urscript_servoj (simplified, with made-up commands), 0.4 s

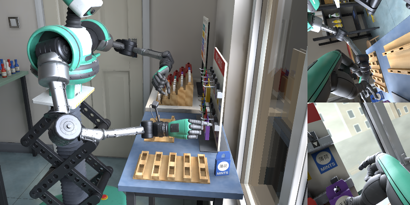R joints 22 36 -46 95 109 46 -11, 604 -159 119, 86 47 -21, 51 -74 45, 47, tips 15 4 125, 15 89 126, 6 43 74, -10 41 66, -22 39 60. L joints 61 62 -66 110 130 -57 -140, 439 77 181, 48 -66 -57, 82 58 2, 4, tips 15 -33 124, 16 -61 126, 7 -43 74, -10 -41 66, -21 -39 60. Torso joints 255. Base. Camera 527 -1213 583, -11 94 -33, 99 11 0
right: servoj([0.3818, 0.6244, -0.8074, 1.6645, 1.9080, 0.8074, -0.1935])
right: rq_move(130)
right: set_thumb([0.015, 0.004, 0.125])
right: set_index([0.015, 0.089, 0.126])
right: set_middle([0.006, 0.043, 0.074])
right: set_ring([-0.010, 0.041, 0.066])
right: set_little([-0.022, 0.039, 0.060])
left: servoj([1.0710, 1.0873, -1.1476, 1.9122, 2.2704, -0.9906, -2.4517])
left: rq_move(243)
left: set_thumb([0.015, -0.033, 0.124])
left: set_index([0.016, -0.061, 0.126])
left: set_middle([0.007, -0.043, 0.074])
left: set_ring([-0.010, -0.041, 0.066])
left: set_little([-0.021, -0.039, 0.060])
set_torso([0.255])
set_base([0.000, 0.000, 0.0000])

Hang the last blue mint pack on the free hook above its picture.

right: servoj([0.5763, 0.8631, -0.8385, 1.5933, 1.9220, 0.3207, -0.2181])
right: rq_move(129)
right: set_ring([-0.010, 0.041, 0.067])
right: set_little([-0.021, 0.039, 0.060])
left: rq_move(241)
left: set_index([0.015, -0.060, 0.126])
left: set_middle([0.007, -0.043, 0.075])
left: set_ring([-0.010, -0.041, 0.065])
set_base([0.000, 0.000, -0.0001])
